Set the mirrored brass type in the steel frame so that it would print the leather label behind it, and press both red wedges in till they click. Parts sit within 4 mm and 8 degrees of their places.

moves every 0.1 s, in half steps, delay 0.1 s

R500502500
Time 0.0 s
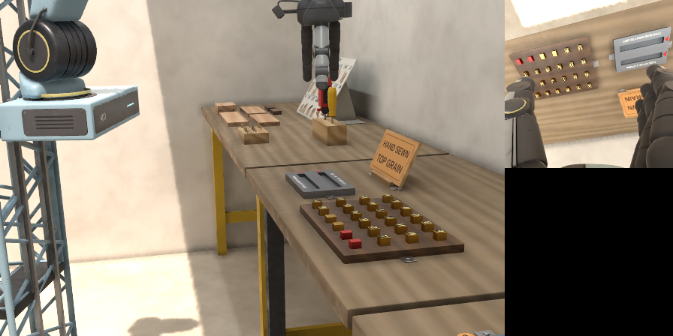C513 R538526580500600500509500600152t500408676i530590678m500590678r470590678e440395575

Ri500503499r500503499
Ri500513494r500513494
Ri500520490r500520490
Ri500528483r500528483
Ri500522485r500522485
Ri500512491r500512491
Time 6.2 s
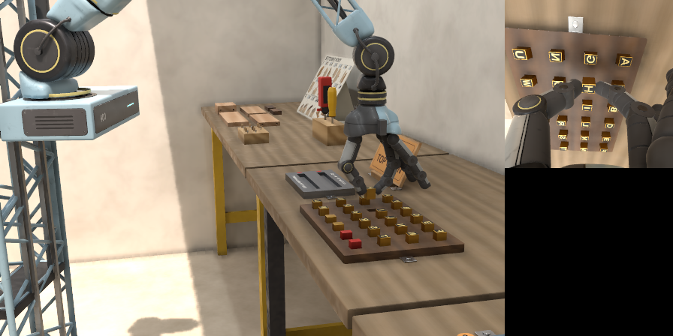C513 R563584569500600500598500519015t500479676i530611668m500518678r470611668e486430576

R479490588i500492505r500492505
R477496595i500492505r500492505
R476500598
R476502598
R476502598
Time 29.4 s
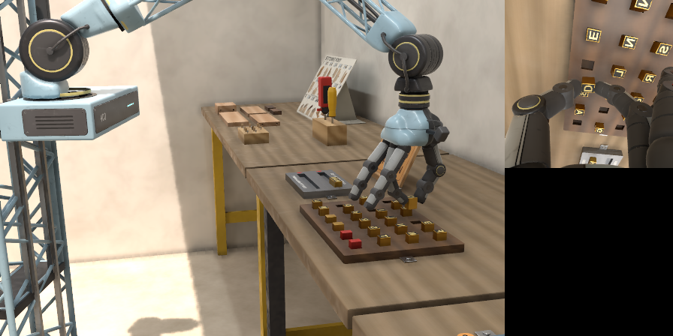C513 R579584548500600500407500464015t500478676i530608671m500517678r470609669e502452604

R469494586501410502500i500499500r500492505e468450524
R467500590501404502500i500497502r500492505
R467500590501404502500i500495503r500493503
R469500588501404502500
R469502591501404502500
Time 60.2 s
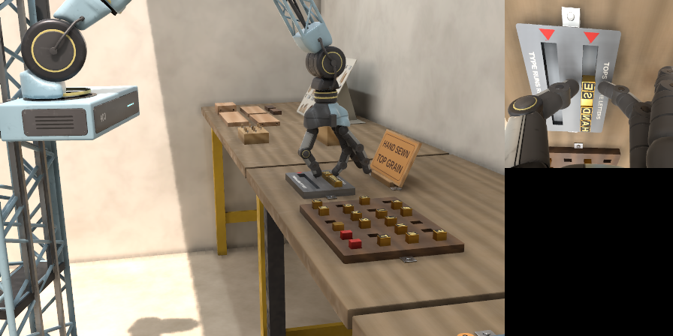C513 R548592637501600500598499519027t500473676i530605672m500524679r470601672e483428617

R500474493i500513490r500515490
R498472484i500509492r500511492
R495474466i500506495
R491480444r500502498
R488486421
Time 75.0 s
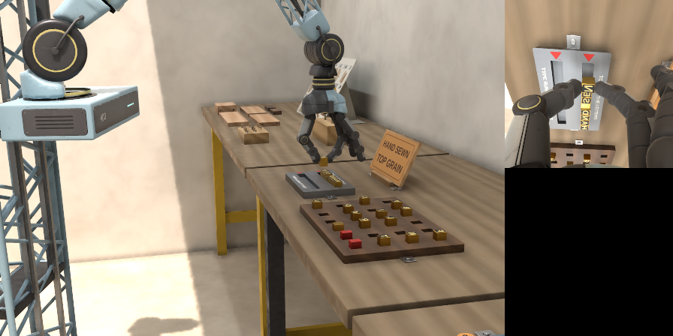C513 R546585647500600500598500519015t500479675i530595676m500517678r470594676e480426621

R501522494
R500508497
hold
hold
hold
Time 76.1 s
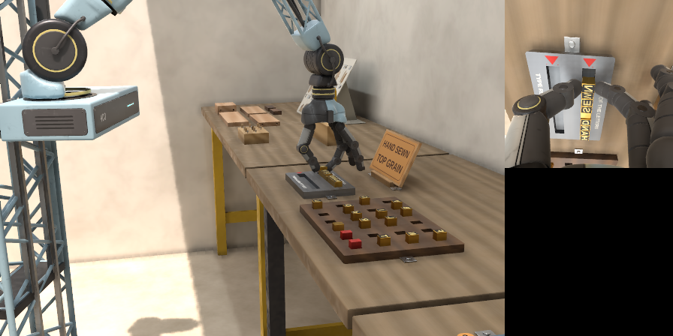C513 R546591646500600500598500519015t500479675i530595676m500517678r470594676e482429621

R500506497
R502506496t500506498m500492497
R500504497t500502499m500497499
R499504498t500499500m500501500
hold
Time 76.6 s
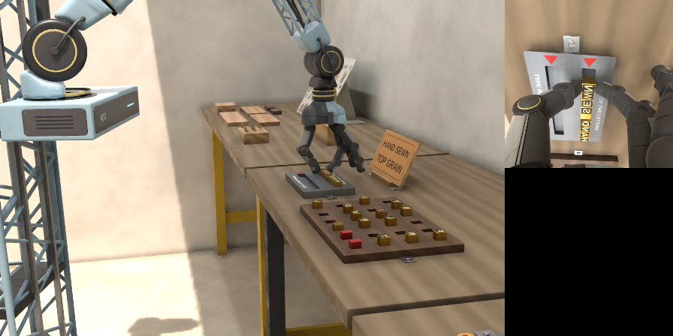C513 R546592645500600501598500519017t500478675i530595676m500519678r470594676e483429621

Rt500499500m500501500
Rt500499500
Rt500497500m500503500
Rt500497500
R500500500i500505497m500503500r500506497
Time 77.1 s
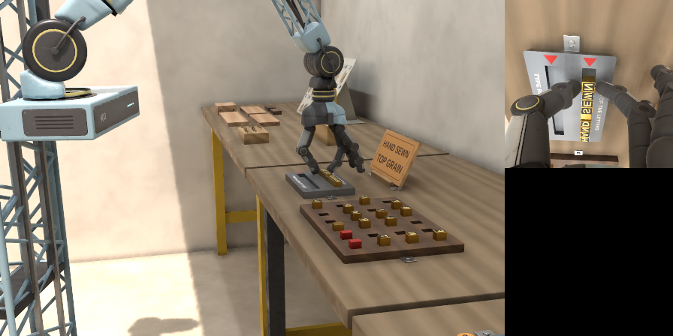C513 R546592645500600500598500519021t500476676i530595676m500521678r470594676e483429621

R500490500i500516491r500518491
R500478497i500517491r500520489
R502472489i500521487m500501500r500518488
R502472473i500515489r500512491
R503478450i500510492r500510492
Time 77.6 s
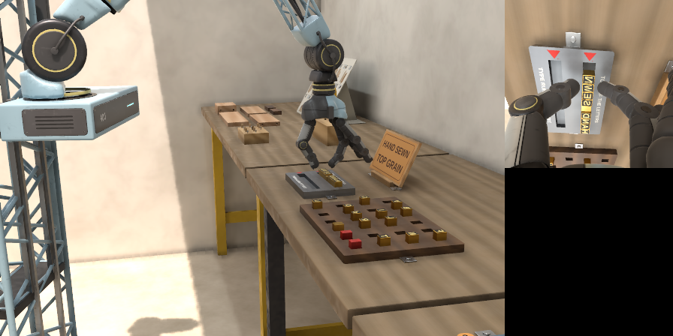C513 R547586642500600500598500519026t500474676i530620661m500523678r470617663e480425619

R506482428i500504496
R507488407i500505496r500504497
R508496391r500502498
R509500386i500504496
R509500386r500501499
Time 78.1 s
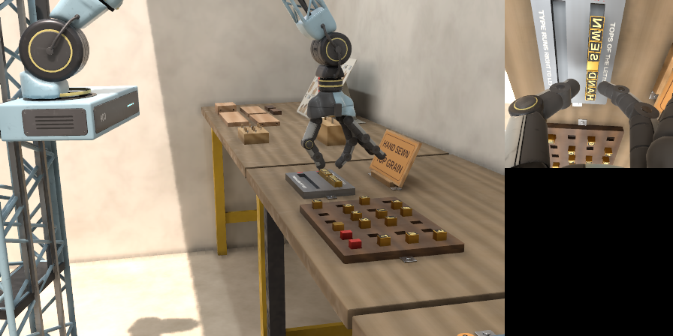C513 R549583621500600501598500519026t500474676i530624658m500523678r470623658e480422607

R509500386i500501499r500504496
R509502386
R509502386r500504497
R509502386
R509502386r500502498
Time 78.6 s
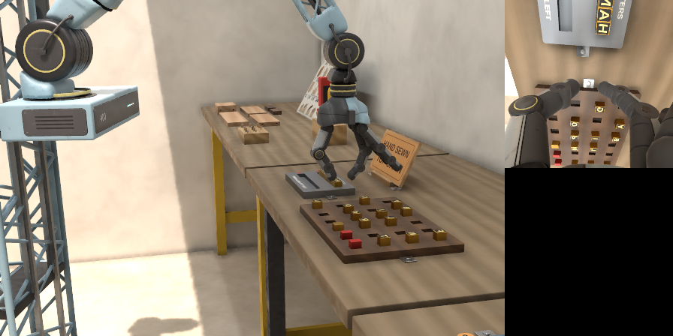C513 R552583590500600501598500519026t500474676i530625657m500523678r470624658e481423589

R509504386
R510502387
R507502387
R507502387
R509502386
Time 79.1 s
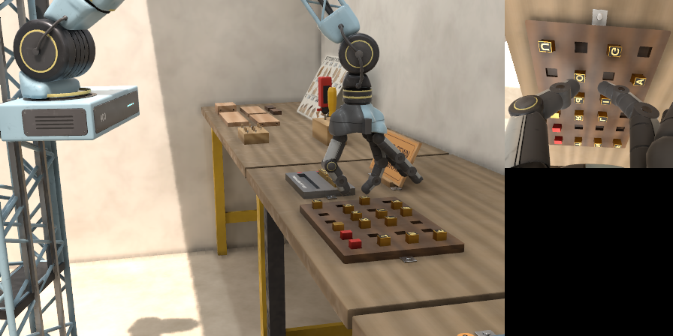C513 R555583560500600501598500519026t500474676i530625657m500523678r470625656e481425572

R512502386
R509504386
R509502386
R509502388
R508506401
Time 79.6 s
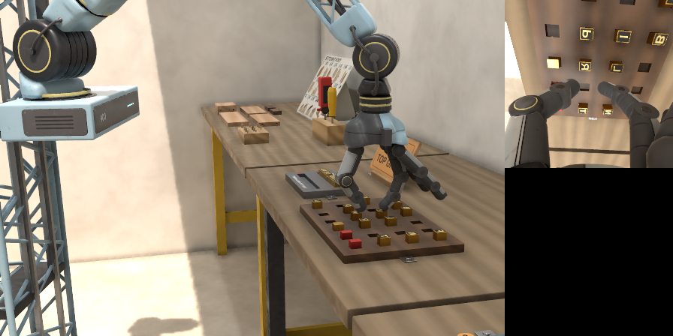C513 R558583526500600501598500519026t500474676i530625657m500523678r470625657e480433552

R506510418
R504514442
R502514463
R501510482
hold
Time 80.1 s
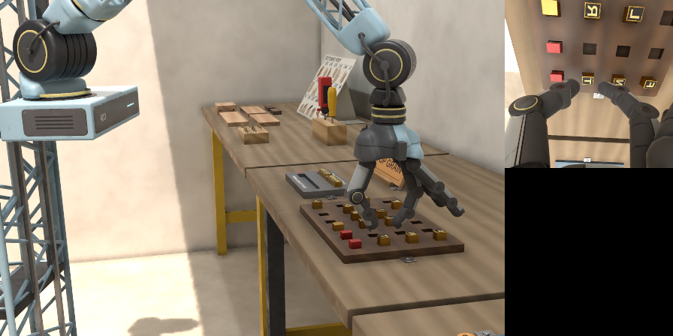C513 R560585512500600501598500519026t500474676i530625657m500523678r470625657e481438544

hold
hold
R500520503
R500536503
R498538501
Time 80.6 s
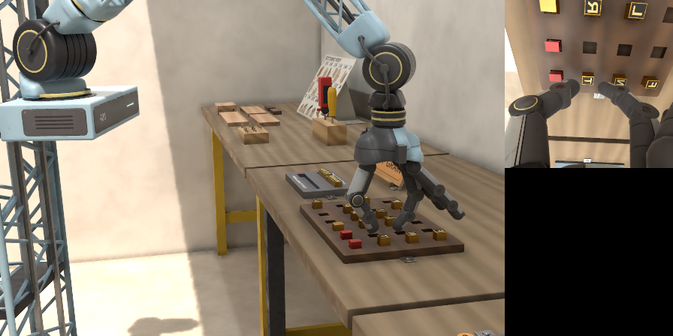C513 R559588512500600500598500519026t500474676i530625657m500523678r470625657e481439544

R500526500t500501500m500498500
R500514500t500504500m500495500
R500508500
Rt500504500m500495500
Rt500505500m500495500
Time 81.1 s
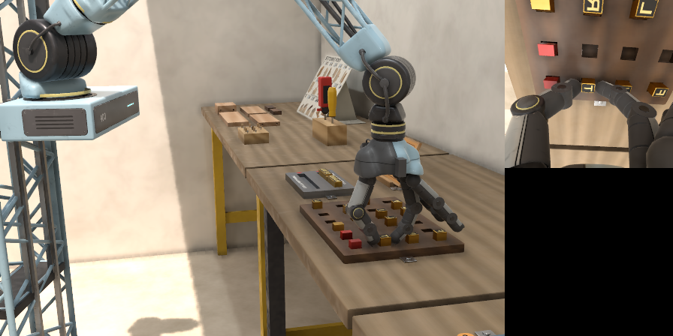C513 R560592512500600500598500519019t500477676i530625657m500520678r470625657e483442543

Rt500501500m500499500
Rt500502499i500498501m500496498r500498501
R500502500t500505498i500494505m500491497r500494505
R500490500t500507497i500493506m500488495r500493506
R500476503i500492506m500489496r500492506
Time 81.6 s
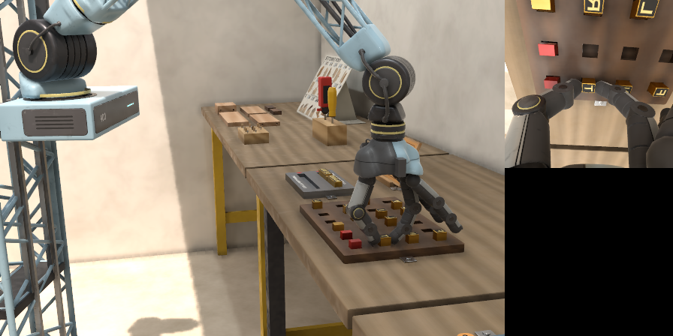C513 R559592512500600500598500519016t500478676i530621659m500518678r470621659e483442543

R497464512t500507498i500492506m500489496r500492506
R496462525i500492506r500492506
R492470546i500492505r500492505
R486480565i500492505r500492505
R481490587i500492505r500492505
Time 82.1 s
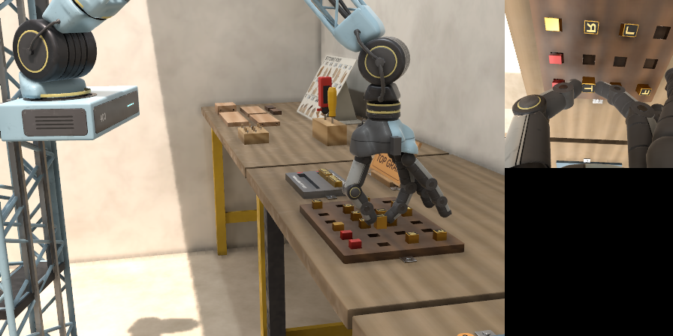C513 R558584519500600500598500519015t500479676i530609668m500517678r470609668e480435547

R481494602i500492505r500492505
R479498606i500492504r500492505
R479500606i500492504r500492504
R479500606
R479502606
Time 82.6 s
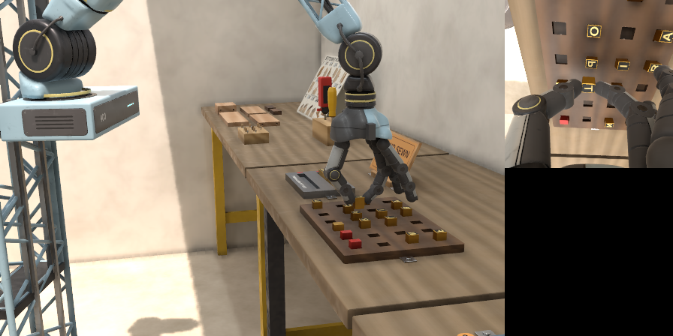C513 R552582546500600500598500519015t500479676i530598675m500517678r470598675e479426561

R479502606
R479502606
R479500606
R479500606
R478502604
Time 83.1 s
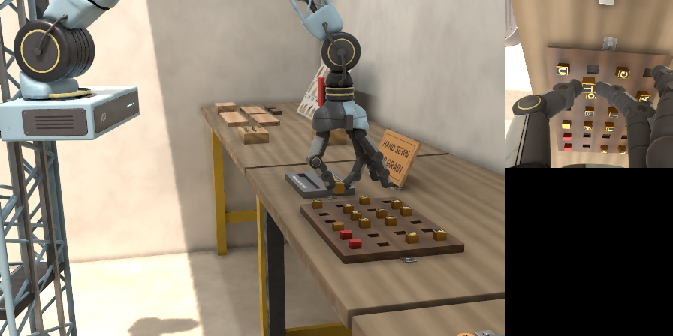C513 R546582574500600500598500519015t500479676i530596676m500517678r470596676e478421577

R480502603
R481500604
R480502603
R483506593
R483510578
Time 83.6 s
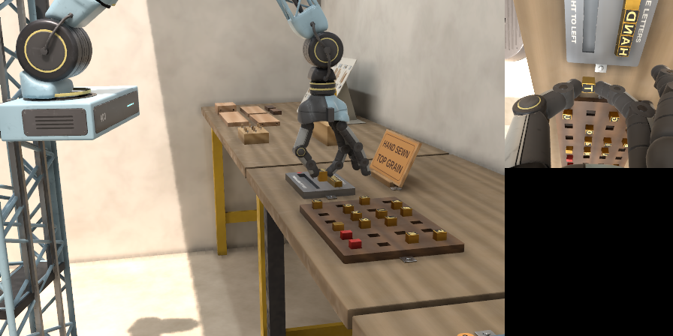C513 R540582602500600500598500519015t500479676i530596676m500517678r470596676e476418594

R488514554
R492518533
R498526511
R500532500
R502522496
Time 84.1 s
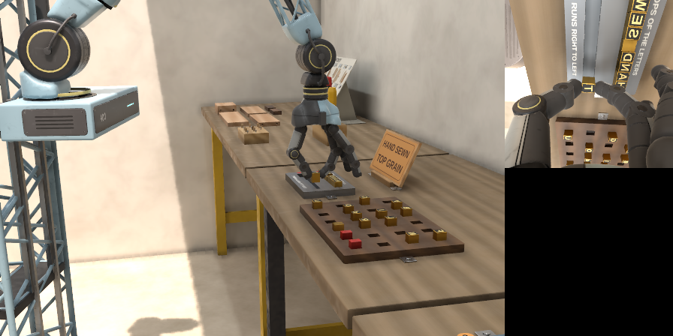C513 R538588612500600500598500519015t500479676i530596676m500517678r470596676e479421602

hold
hold
hold
R500504500
R499504498
R499506498
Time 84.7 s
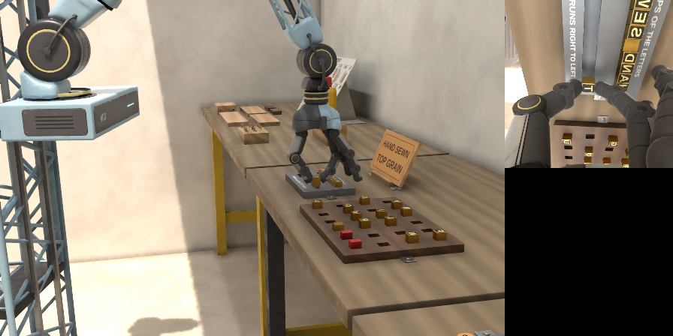C513 R538589612500600500598500519015t500479676i530596676m500517678r470596676e479421601

R499510498
R499512498
R499510498
R499506498
R500504497
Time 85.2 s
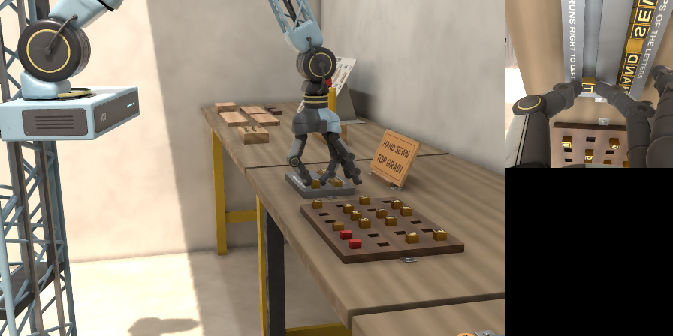C513 R538591611500600500598500519015t500479676i530596676m500517678r470596676e481423601

R500504497t500506498i500499500m500492497r500499500
R500504497t500502499m500497499
R499504498t500499500i500501500m500501500r500501500
Ri500501500r500501500
R500502500t500499500
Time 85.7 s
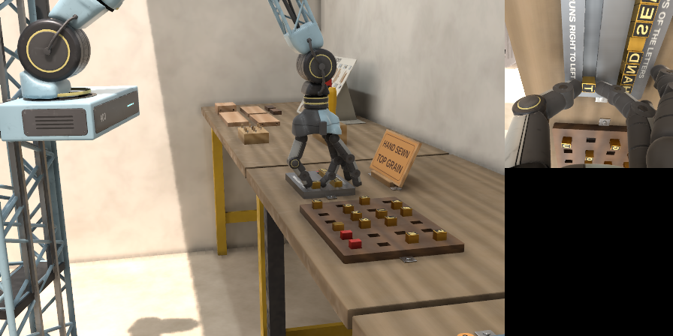C513 R538592611500600500598500519018t500478676i530596676m500519678r470596676e481423601

Rt500499500m500501500
Rt500497500m500503500
Rt500496500
Rt500497500i500505497m500503500r500505497
R500500500t500499500i500516491r500516491
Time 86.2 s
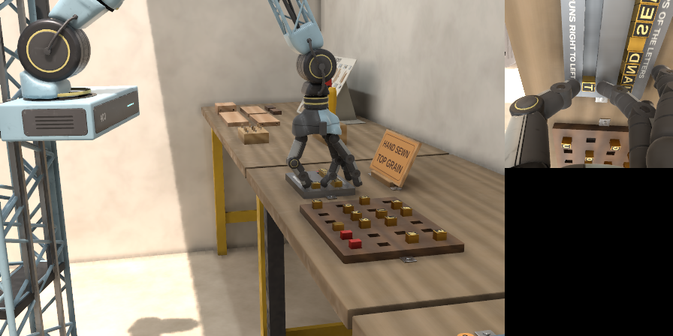C513 R538592611500600500598500519024t500475676i530596676m500522678r470596676e481423601

R500490500i500517490r500517490
R500480497i500516490m500501500r500516490
R502472489i500514490r500514489
R504472479i500511491r500511491
R510476460i500507494
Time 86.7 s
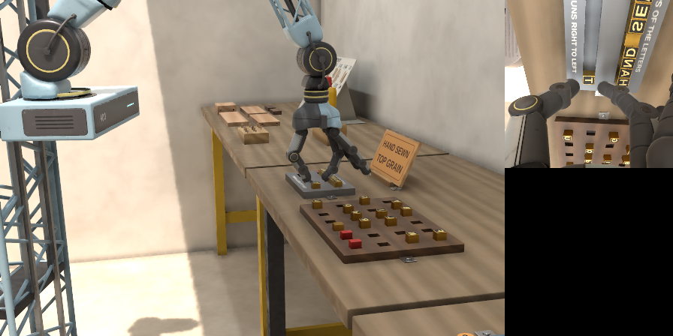C513 R538587609500600500598500519026t500474676i530620661m500523678r470619662e479420600

R516482441r500504497
R518490421i500505496
R520496410
R521500404
R523502405i500501499
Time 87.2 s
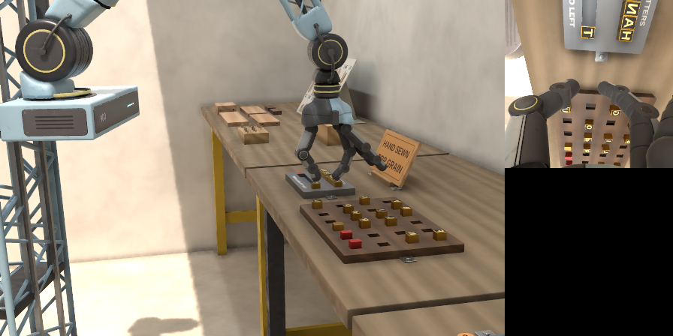C513 R544583588500600501598500519026t500474676i530625657m500523678r470625657e478419586

R522502406
R523502408
R519506416
R516510431
R511512452
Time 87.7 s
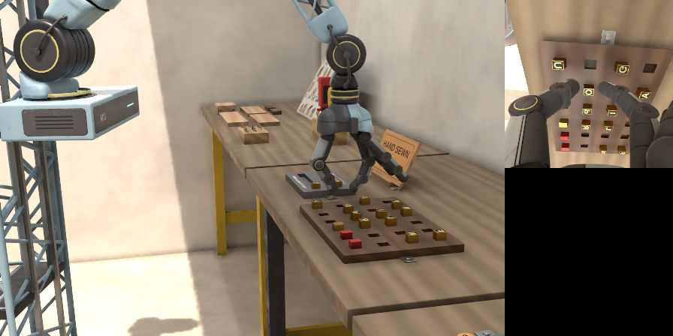C513 R549584567500600501598500519026t500474676i530625657m500523678r470625657e479423575

R507514472
R503512488
R502506496
hold
hold
R500518500
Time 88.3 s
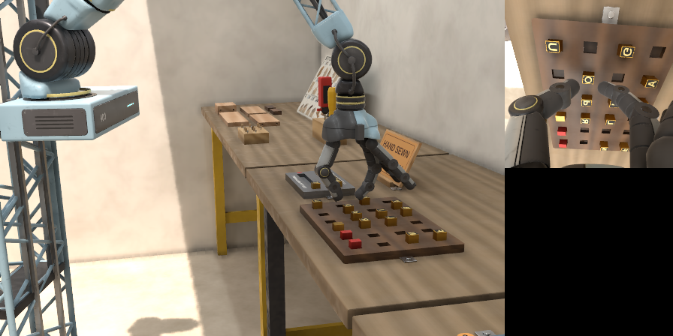C513 R551586561500600500598500519026t500474676i530625657m500523678r470625657e481425571

R500534500
R500536500
R500526500t500502500m500498500
R500514500t500505500m500495500
R500508500
